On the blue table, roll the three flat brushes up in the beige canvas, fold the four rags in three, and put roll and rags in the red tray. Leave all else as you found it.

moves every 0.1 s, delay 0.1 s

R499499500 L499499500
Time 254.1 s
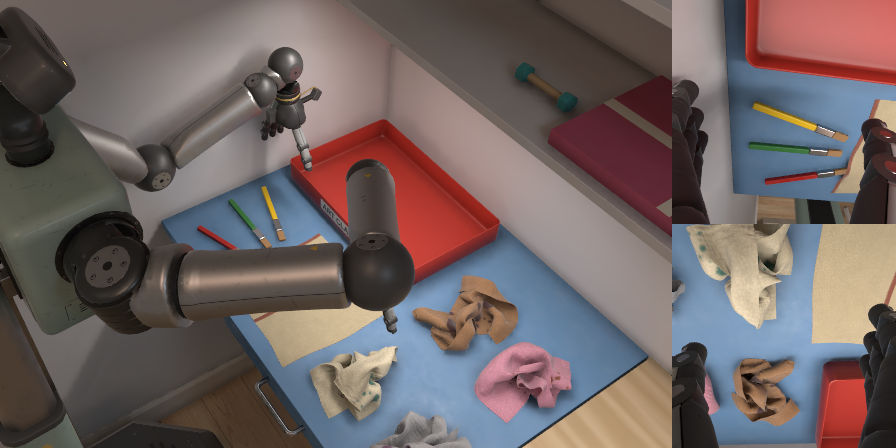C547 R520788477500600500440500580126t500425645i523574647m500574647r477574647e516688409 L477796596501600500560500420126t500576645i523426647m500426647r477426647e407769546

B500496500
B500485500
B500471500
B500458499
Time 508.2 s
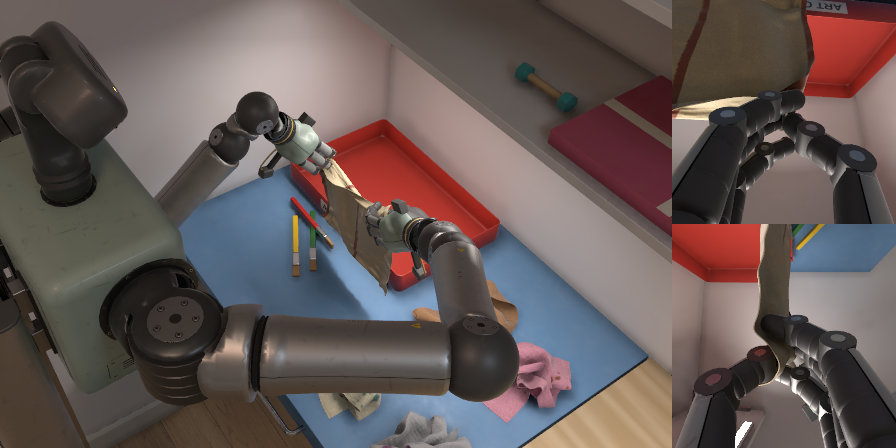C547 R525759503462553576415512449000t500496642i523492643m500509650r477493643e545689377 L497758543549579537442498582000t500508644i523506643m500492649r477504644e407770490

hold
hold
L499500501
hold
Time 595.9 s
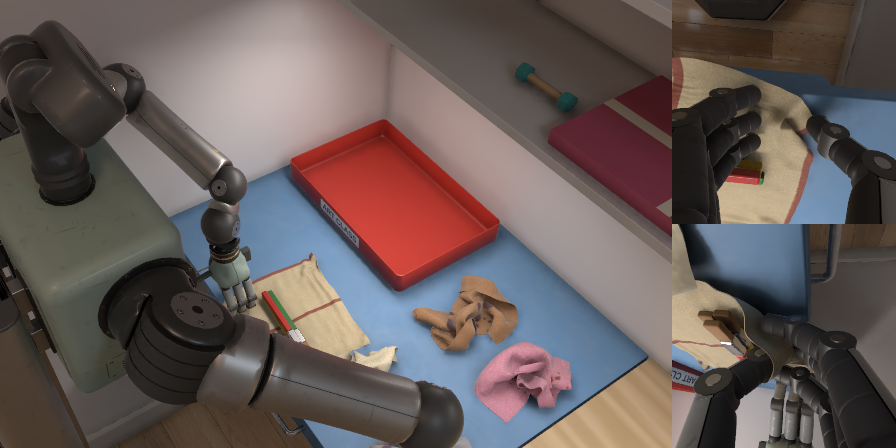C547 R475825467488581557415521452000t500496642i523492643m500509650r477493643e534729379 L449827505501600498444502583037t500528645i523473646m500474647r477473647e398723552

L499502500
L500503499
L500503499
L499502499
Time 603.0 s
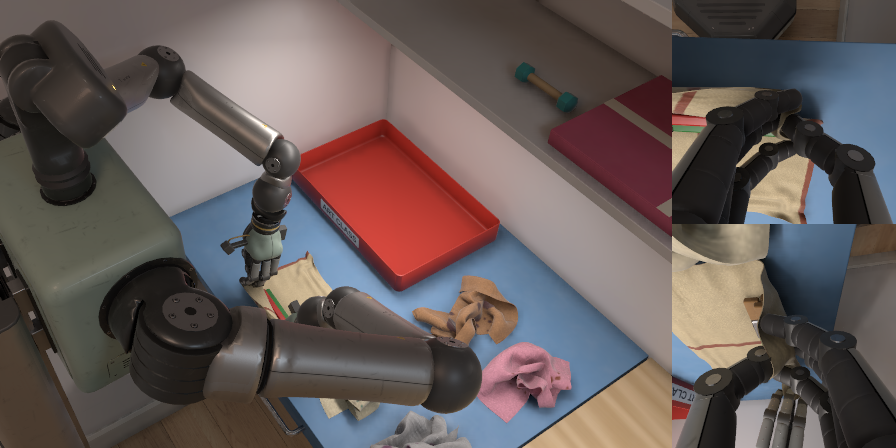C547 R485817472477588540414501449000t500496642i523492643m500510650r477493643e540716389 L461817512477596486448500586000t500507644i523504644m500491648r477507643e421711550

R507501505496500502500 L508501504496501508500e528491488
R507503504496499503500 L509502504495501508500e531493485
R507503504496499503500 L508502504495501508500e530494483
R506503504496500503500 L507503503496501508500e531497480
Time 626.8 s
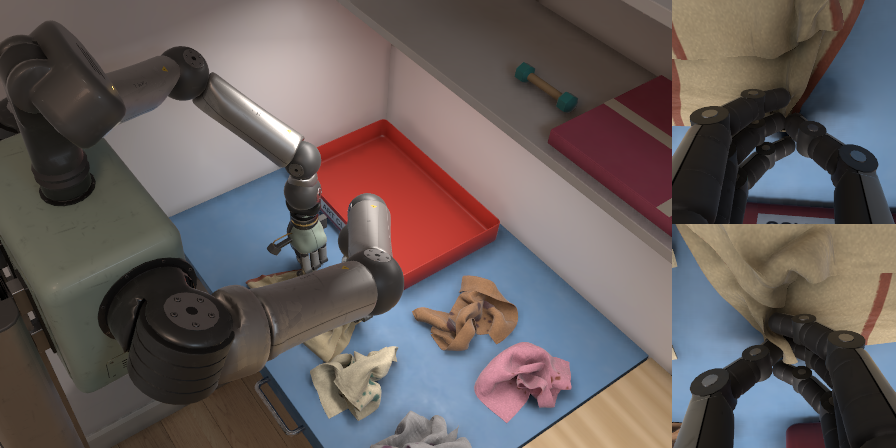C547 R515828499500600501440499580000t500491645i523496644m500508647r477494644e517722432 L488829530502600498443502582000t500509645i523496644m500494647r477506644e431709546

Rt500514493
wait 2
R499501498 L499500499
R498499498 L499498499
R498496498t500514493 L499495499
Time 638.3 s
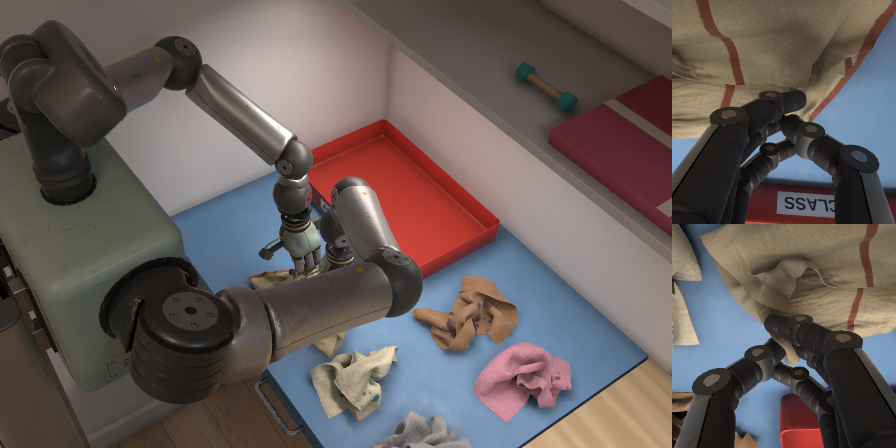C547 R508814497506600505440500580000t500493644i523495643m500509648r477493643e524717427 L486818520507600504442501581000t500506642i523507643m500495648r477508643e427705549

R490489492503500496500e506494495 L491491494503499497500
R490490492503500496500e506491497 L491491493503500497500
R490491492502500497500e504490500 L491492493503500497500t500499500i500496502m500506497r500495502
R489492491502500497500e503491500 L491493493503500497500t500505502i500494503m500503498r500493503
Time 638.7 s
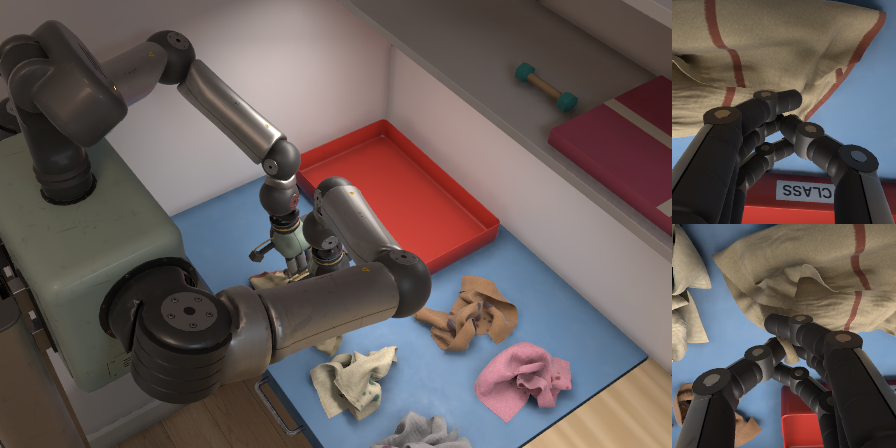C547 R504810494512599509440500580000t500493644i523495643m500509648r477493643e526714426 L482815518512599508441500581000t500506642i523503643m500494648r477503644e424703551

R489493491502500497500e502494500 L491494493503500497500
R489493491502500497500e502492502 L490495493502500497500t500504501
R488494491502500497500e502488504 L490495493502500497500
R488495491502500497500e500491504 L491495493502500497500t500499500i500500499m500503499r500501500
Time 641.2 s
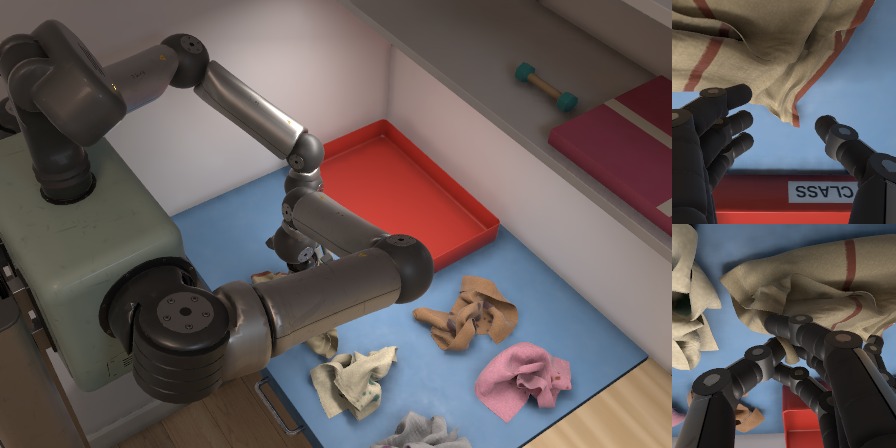C547 R498810489520597514440500580000t500493644i523495643m500509648r477493643e526709428 L491818523501600500451500587051t500535645i523466647m500467647r477467647e434704546

R499500499 L502501500
hold
hold
hold
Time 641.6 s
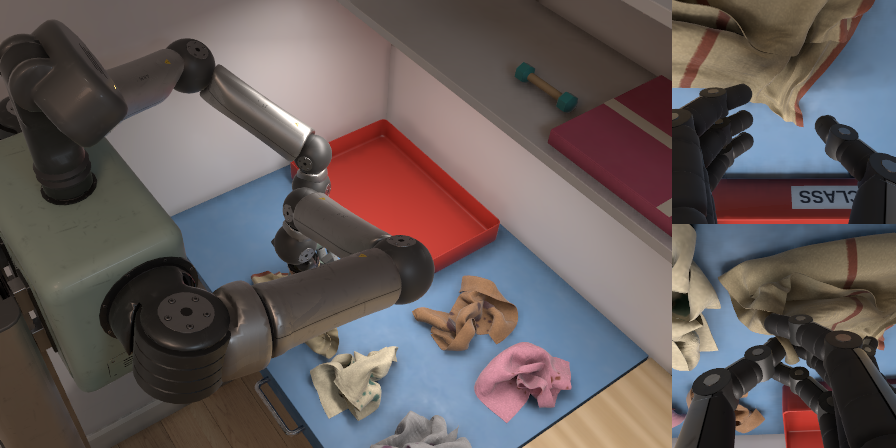C547 R498810489520597514440500580000t500493644i523495643m500509648r477493643e526710428 L492819524500600500451500587051t500535645i523466647m500467647r477467647e434704545

R500499499
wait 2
L498501499500498500500
L497504500500496500500
L497507500500493500500
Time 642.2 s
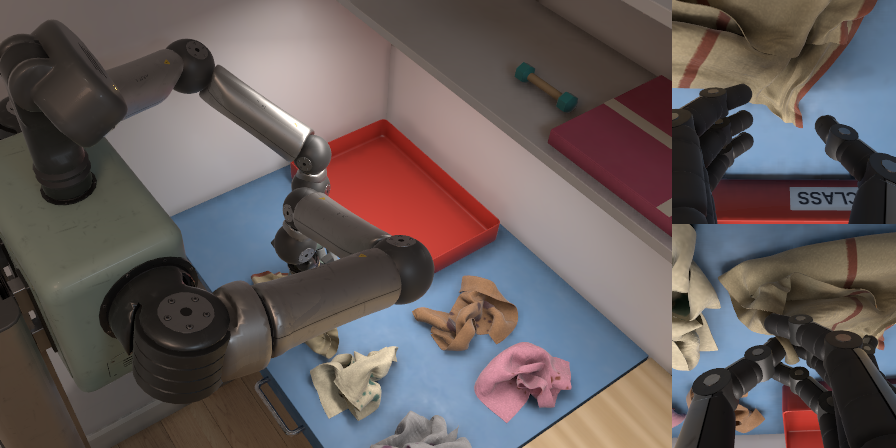C547 R498810489519597514440500580000t500493644i523495643m500509648r477493643e526710428 L492820524500600500449500586051t500535645i523466647m500467647r477467647e434705545

L497509500500491501500
L497509500500491501500
L498509500501491500500
L498509500501493500500
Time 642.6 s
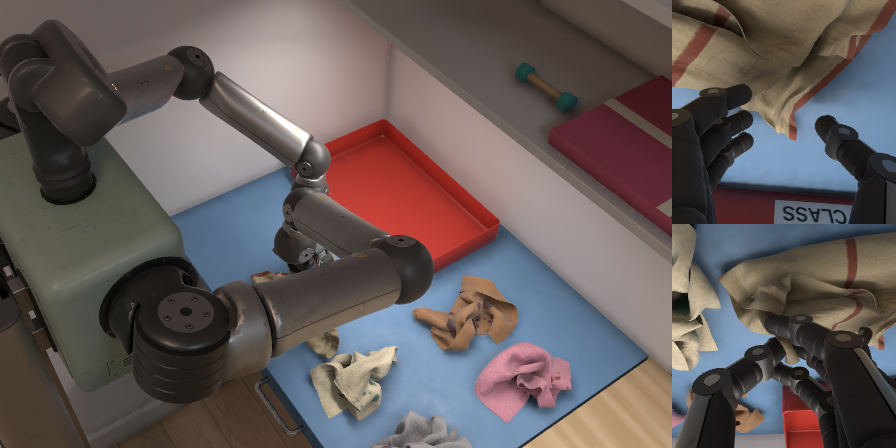C547 R498810489519597514440500580000t500493644i523495643m500509648r477493643e526710428 L491824524499600500438500578051t500535645i523466647m500467647r477467647e434709544

L499509499500494500500
L499507499500496499500
L499505499500497499500
L499502499
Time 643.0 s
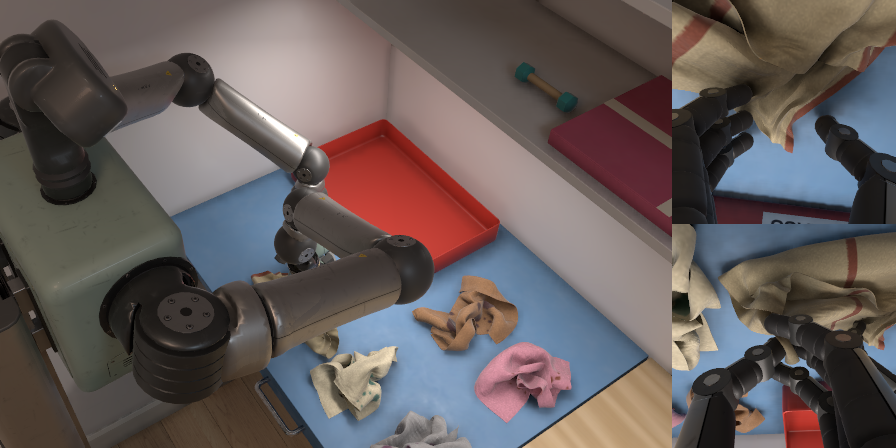C547 R498810489519597514440500580000t500493644i523495643m500509648r477493643e526710428 L490828524500600500433500574051t500535645i523466647m500467647r477467647e433711544

hold
hold
hold
hold
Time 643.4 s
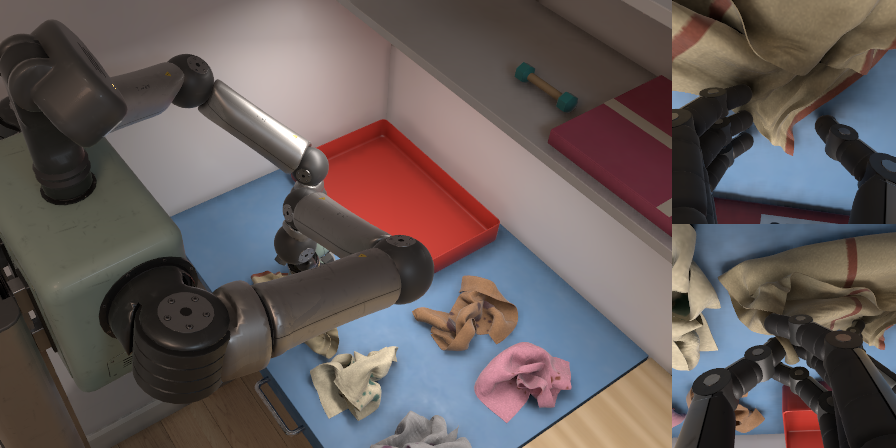C547 R498810489519597514440500580000t500493644i523495643m500509648r477493643e526710428 L490828524500600500432500574051t500535645i523466647m500467647r477467647e433712543

L499500499
L499501499
L499501499
L500500499
hold
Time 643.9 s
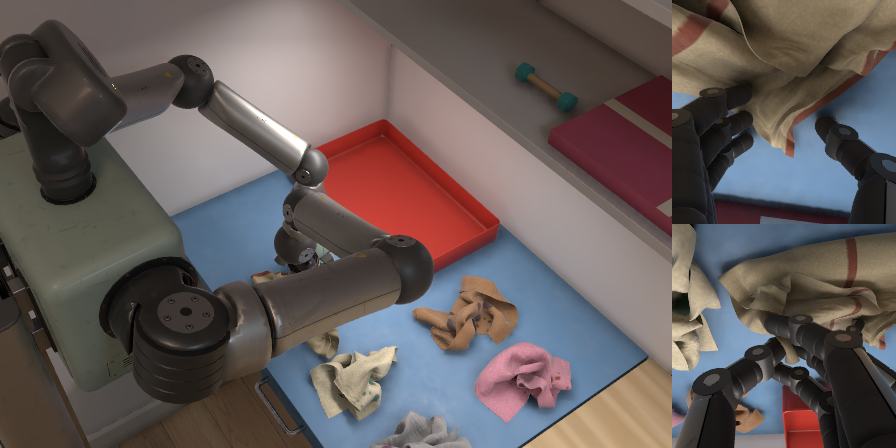C547 R498810489519597514440500580000t500493644i523495643m500509648r477493643e526710428 L490828524500600500432500574051t500535645i523466647m500467647r477467647e433712543

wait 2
Lt500496500i500504500m500504500r500504500
Lt500495500i500505500m500506500r500506500
Lt500495500i500505500
Lt500495500i500505500m500506500r500506500
Lt500495500i500505500m500506500r500506500
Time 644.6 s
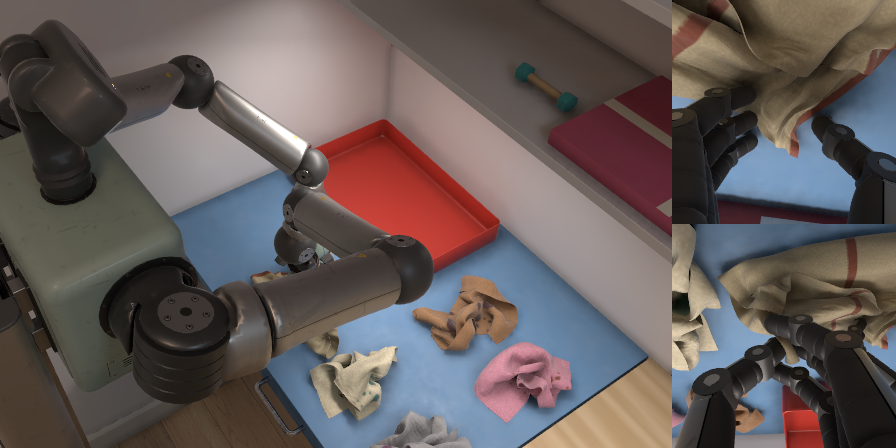C547 R498810489519597514440500580000t500493644i523495643m500509648r477493643e526710428 L490828524500600500432500574042t500531645i523471647m500472647r477472647e433712543

Lt500495500i500505500m500506500r500506500
Lt500495500i500505500m500506500r500506500
Lt500495500i500505500m500506500r500506500
Lt500495500i500505500m500506500r500506500
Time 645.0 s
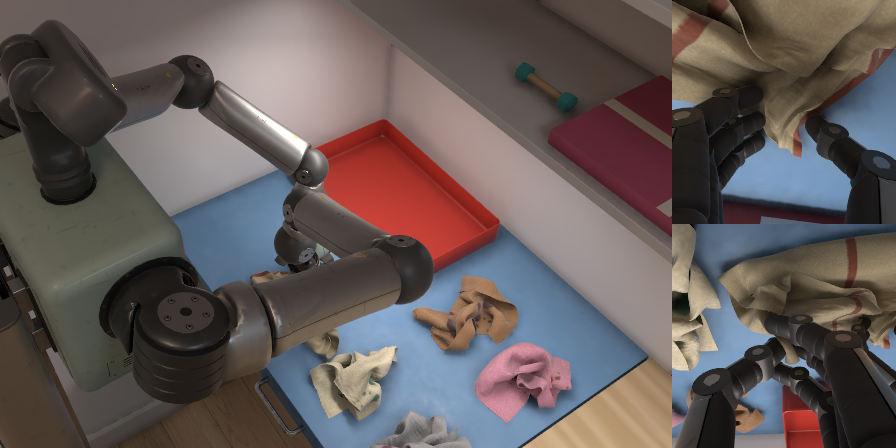C547 R498810489519597514440500580000t500493644i523495643m500509648r477493643e526710428 L490828524500600500432500574029t500526645i523476647m500479647r477479647e433712543

Lt500495500i500505500m500506500r500506500
L499500499t500495500i500505500m500506500r500506500
L499501499t500495500i500506500m500506500r500506500
L499501499t500495500i500506500m500506500r500506500
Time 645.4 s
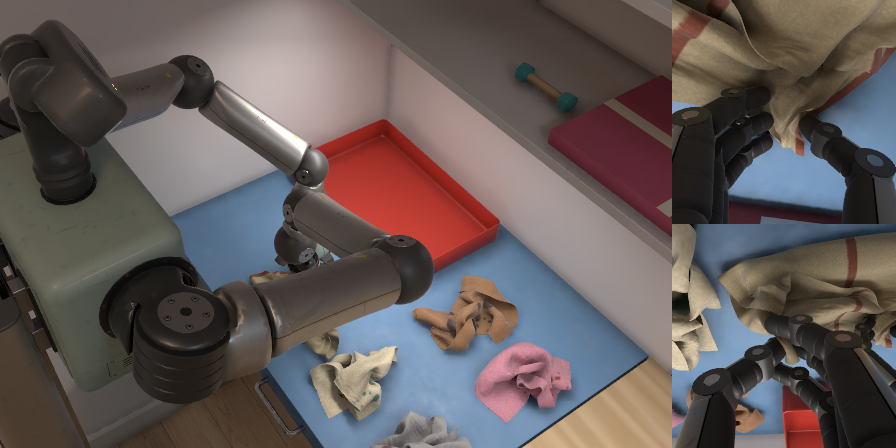C547 R498810489519597514440500580000t500494644i523495643m500509649r477493643e526710428 L490829524500600500432500574017t500520645i523482647m500485647r477486647e433712543

Lt500495500i500506500m500506500r500506500
Rm500486494 Lt500495500i500506500m500506500r500506500
Lt500495500i500506500m500506500r500506500
Lt500495500i500506500m500507500r500507500
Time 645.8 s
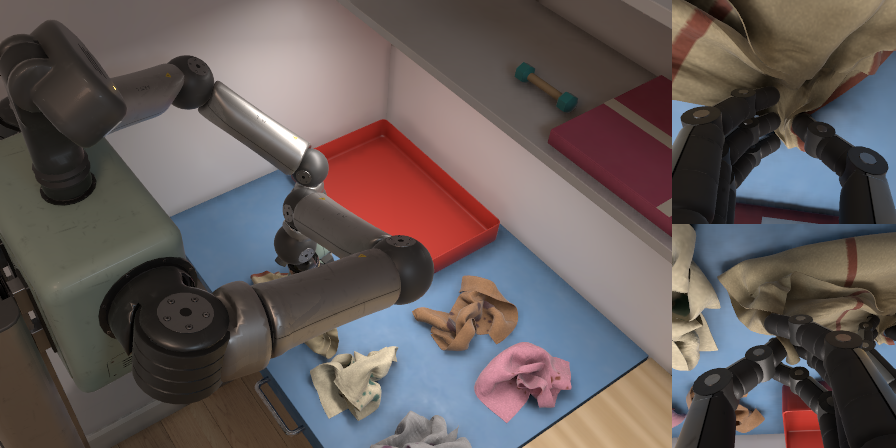C547 R498810489519597514440500580000t500495643i523495643m500510649r477493643e526710428 L491829524500600499432501574007t500515645i523489647m500491647r477493647e433712543

Lt500495500i500506499m500507499r500506499
Lt500495500i500506499m500501499
Lt500495500i500506500
Lt500494500
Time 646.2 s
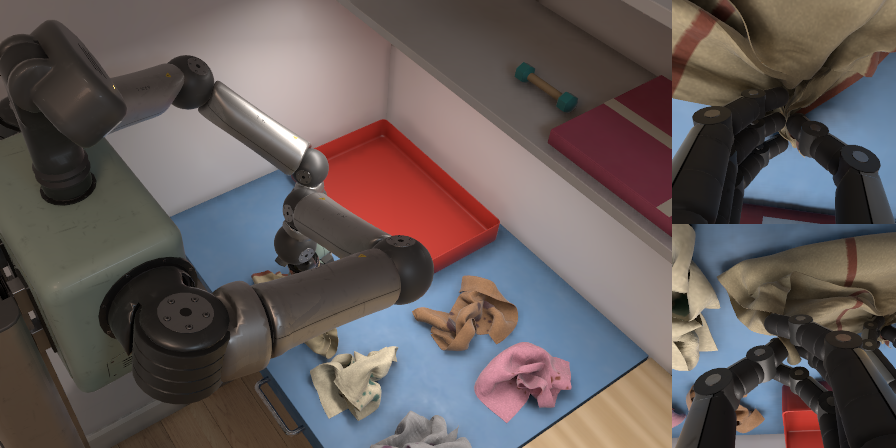C547 R498810489519597514440500580000t500495643i523495643m500511649r477493643e526710428 L491829524500600499432501574000t500510645i523496646m500493647r477499647e433712543

Lt500494499i500503500r500501500
Lt500494499
Lt500497498i500502499
Lt500494497i500503499m500506498r500503499
L499500500t500491495i500505498m500508497r500505498
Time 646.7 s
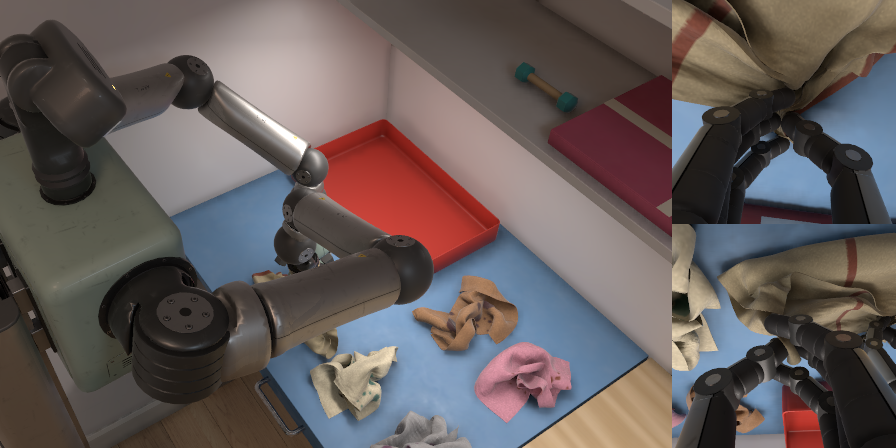C547 R498810489519597514440500580000t500495643i523495643m500511649r477493643e526710428 L490829524500600500432500574000t500507645i523500646m500490647r477500647e433712543

Lt500490495
L499501499t500491496
L499501499
hold
hold
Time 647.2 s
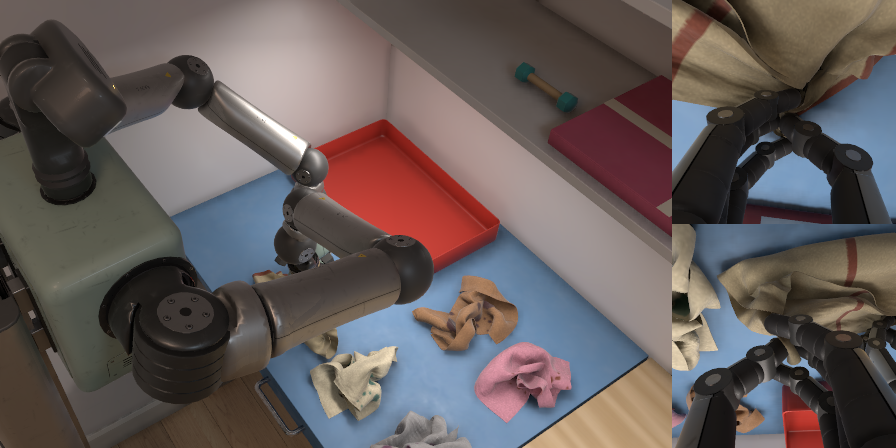C547 R498810489519597514440500580000t500495643i523495643m500511649r477493643e526710428 L490828524500600500432500574000t500505644i523503645m500489648r477504645e433712543

hold
L499500499
hold
hold
hold
L499501499
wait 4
L499500500
hold
hold
Lt500491496i500502499m500510497r500501499
Lt500486492i500504497m500513495r500504497
Lt500485492i500505498m500514495
hold
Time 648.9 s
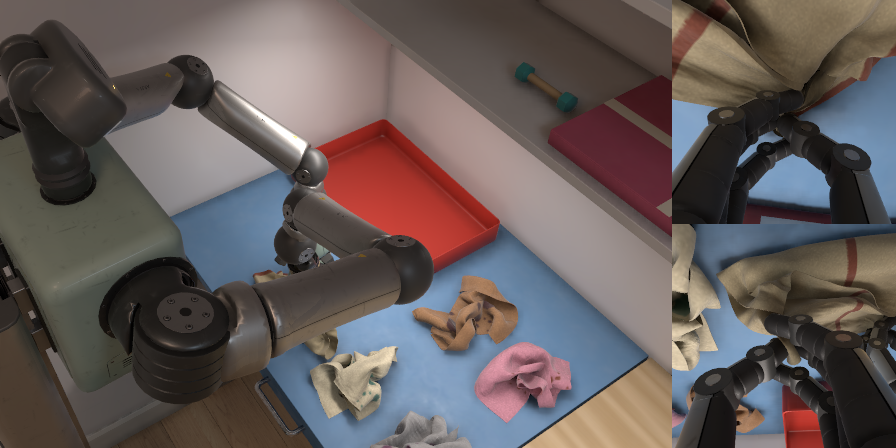C547 R498810489519597514440500580000t500495643i523495643m500511649r477493643e526710428 L490828524500600500432500574000t500500642i523506643m500490648r477507643e433712543

Li500502499
Lr500501500
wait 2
L499498498
L498496497501500499500
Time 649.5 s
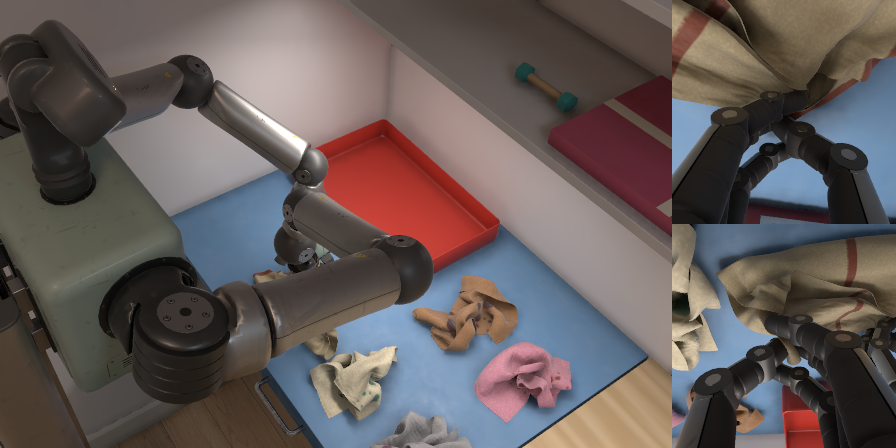C547 R498810489519597514440500580000t500495643i523495643m500511649r477493643e526710428 L490828524500600500432500574000t500499642i523508642m500489648r477508642e433712543

L497492497502501499500
L496489496503501498500
L495488495503501497500m500515494
L494489495502502497500
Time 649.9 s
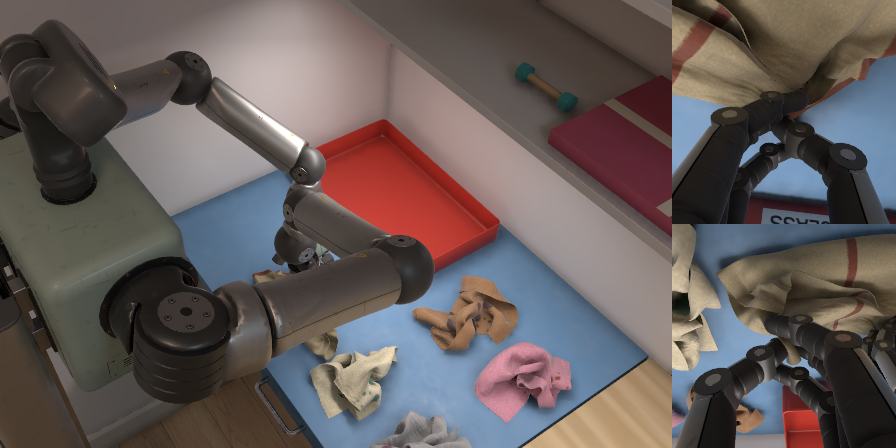C547 R498810489519597514440500580000t500495643i523495643m500511649r477493643e526710428 L489825523503600503433500574000t500498642i523508642m500488649r477508642e431710546

L495489495502502497500
L495490494502502497500
L495492495502501498500
L496494496502501499500
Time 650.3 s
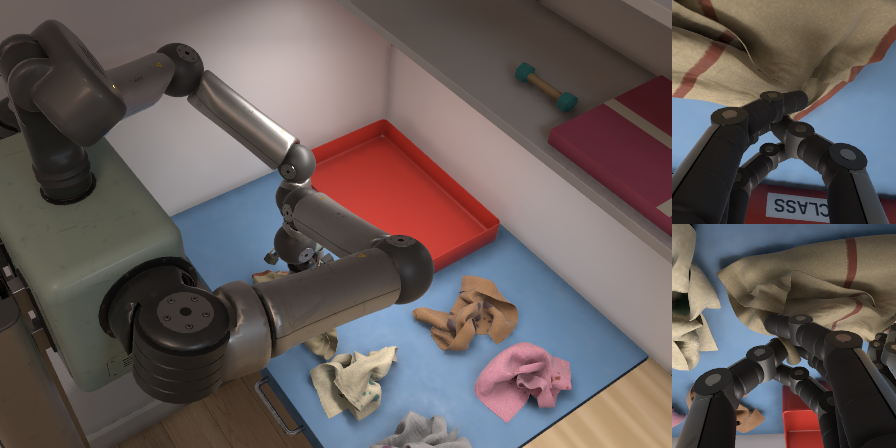C547 R498810489520597514440500580000t500495643i523495643m500511649r477493643e526710428 L487821521507600506435500576000t500498642i523508642m500488649r477508642e428708548

hold
L499498499t500507503i500488504m500506498r500488504
Lt500508503m500505498
hold
